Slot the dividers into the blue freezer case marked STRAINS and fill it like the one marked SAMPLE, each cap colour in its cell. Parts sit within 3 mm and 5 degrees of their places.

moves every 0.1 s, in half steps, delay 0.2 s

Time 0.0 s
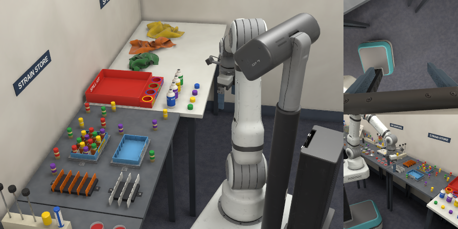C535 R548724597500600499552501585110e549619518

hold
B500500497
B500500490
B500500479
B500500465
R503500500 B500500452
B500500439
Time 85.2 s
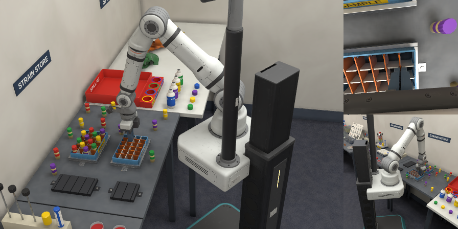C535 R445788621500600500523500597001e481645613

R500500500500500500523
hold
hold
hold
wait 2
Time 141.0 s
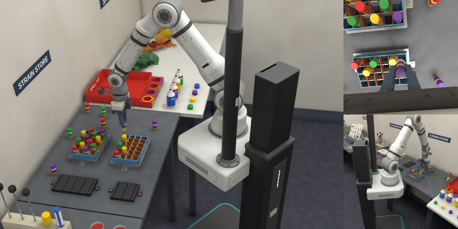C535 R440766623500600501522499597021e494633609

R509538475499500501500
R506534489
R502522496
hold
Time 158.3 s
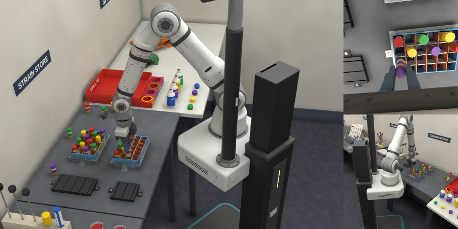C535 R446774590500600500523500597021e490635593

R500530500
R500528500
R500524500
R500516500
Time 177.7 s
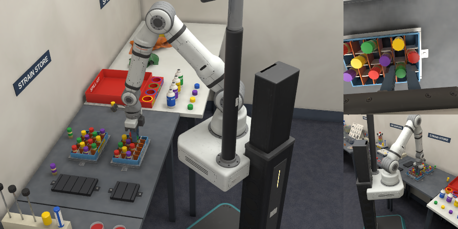C535 R452783616500600500523500597021e486639609

R500502500500500500516
hold
hold
hold
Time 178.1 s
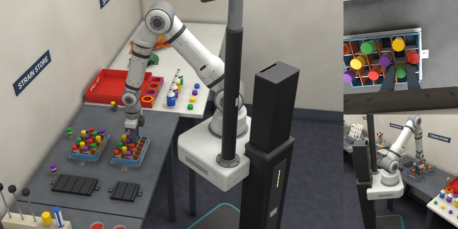C535 R452783616500600500523500597021e486639609

hold
hold
R500492500
R501482499
R500466500
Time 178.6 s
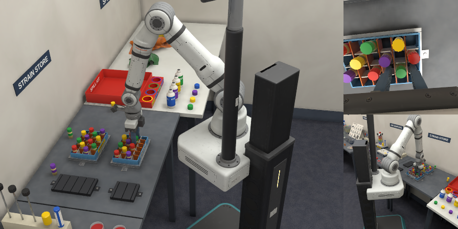C535 R451784616500600500523500597037e486639609

R496446501
R481442506
R461452511
R434472520500500503500
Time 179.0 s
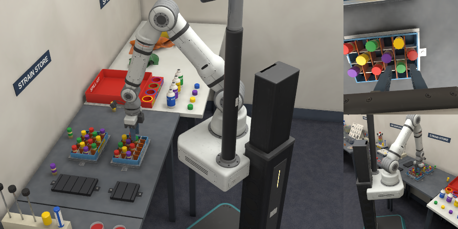C535 R451777616500600500523500597037e491635608

R408490528501500504500
R391498533503500506500
R383500535503500506500
R383500535501500507500
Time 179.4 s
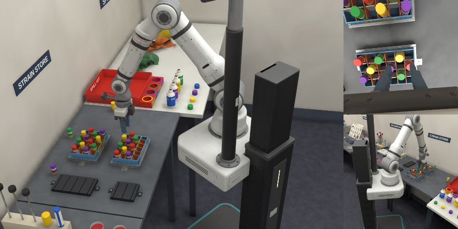C535 R439770620498600501523500597037e491635609

R381500537501500507500
R380500535501500507500
R380500535501500507500
R380506535501500507500
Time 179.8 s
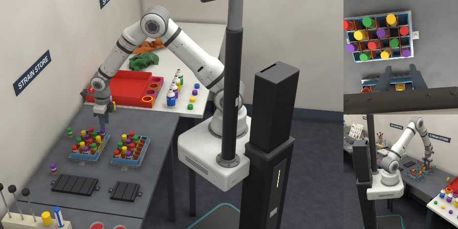C535 R417770627495600501523500597037e480645612

R381512534501500507500
R390526531501500507500
R403538528501500507500
R426540523
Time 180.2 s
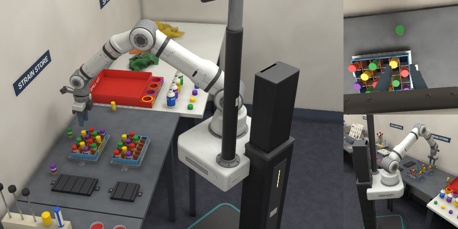C535 R388771635490600502523500597037e468660616

R451532515501500504500
R474518508
hold
R497502500
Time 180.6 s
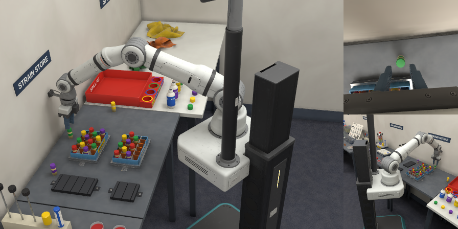C535 R372779640488599503523500597037e459678619

hold
R500500500
R500502500
R500506500
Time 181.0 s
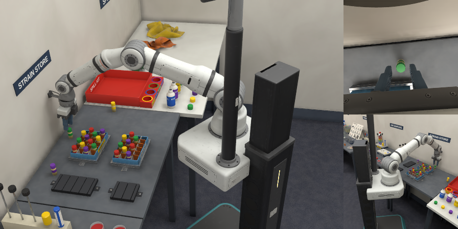C535 R371780641487599503523500597037e459680619

R500516500
R500526500
R501528499
R500522500
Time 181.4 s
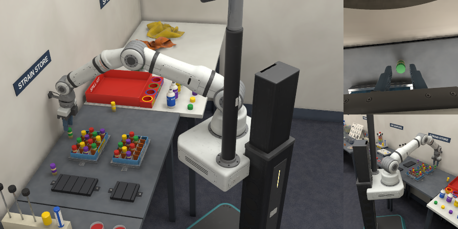C535 R371781641486599503523500597037e458681619

R500512500
hold
hold
hold
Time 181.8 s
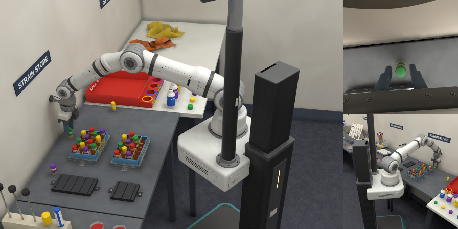C535 R371786641487599503523500597037e457684619

hold
R500500500500500500479
hold
hold
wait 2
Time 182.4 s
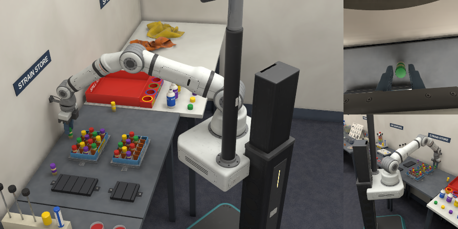C535 R371786641486599503523500597032e457684619

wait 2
R501496499500500500492
R501492499
R500484500
R504474499
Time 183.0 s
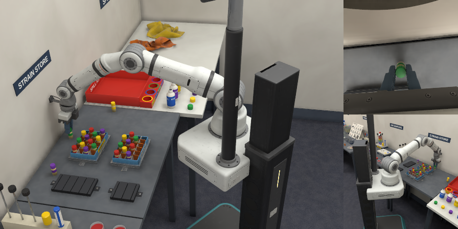C535 R371786641487599503523500597021e457683619

R514452492
R530430483
R553416469
R575414457
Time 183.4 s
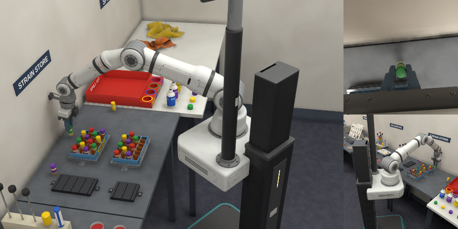C535 R372780640486599503523500597021e459678619

R594428448
R605448440
R610472439
R610488439
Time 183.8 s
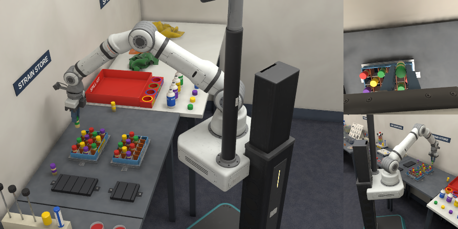C535 R386764632486599503523500597021e471656613

R611498440
R610500439
R610500439
R608500440
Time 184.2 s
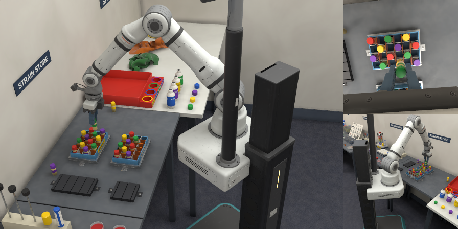C535 R406760621486599503523500597021e485640607

R608502440
R608506440
R600520446
R587534452
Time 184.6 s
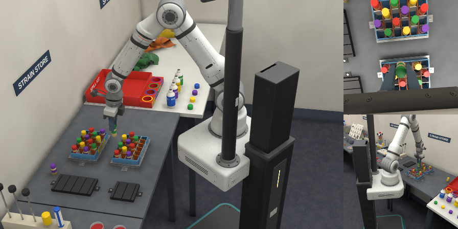C535 R429760608486599504523500597021e498630600

R565546464
R543550476
R522542488
R507528496
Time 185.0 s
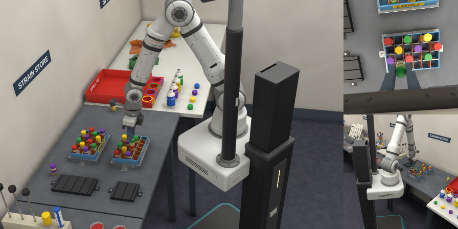C535 R451767597486599504523500597021e502627595

R500512500
R500504500
hold
hold
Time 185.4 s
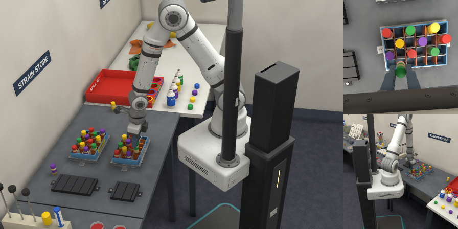C535 R453773595487599503523500597021e497630594

R500502503500498500500
R498506504
R500514503
R500520500
R500526500
